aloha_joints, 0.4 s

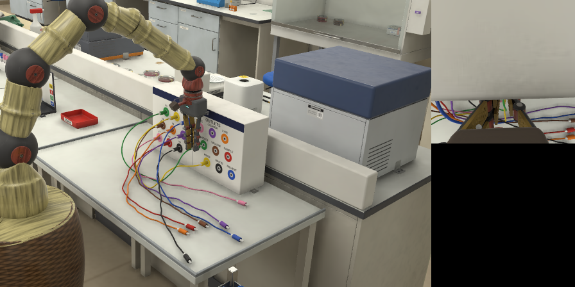R joints 5 15 26 85 0 51 -6, 642 -55 133, 5 0 -100, 1 -100 0, 12. Torso joints 131. Base. Camera -499 -1369 889, 63 67 -39, 74 -67 4
[0.094, 0.264, 0.448, 1.482, 0.006, 0.894, -0.110, 0.09, 0.131, 0.000, 0.000, 0.000]

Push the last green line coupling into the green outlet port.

[0.091, 0.292, 0.437, 1.450, 0.007, 0.914, -0.108, 0.00, 0.131, 0.000, 0.000, 0.000]
